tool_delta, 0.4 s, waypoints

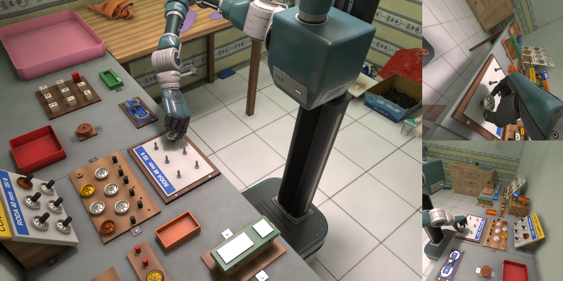R -120 718 737, -29 93 -23, 59 -2 -81, 21, tips 14 21 124, 15 69 125, 6 45 63, -10 43 56, -22 42 51. Base. Camera 765, 0 71 70, 100 0 0

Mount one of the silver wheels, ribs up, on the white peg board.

R505500509500500500485t501518496i503482495m500500500r500499500l501499501 B500500500
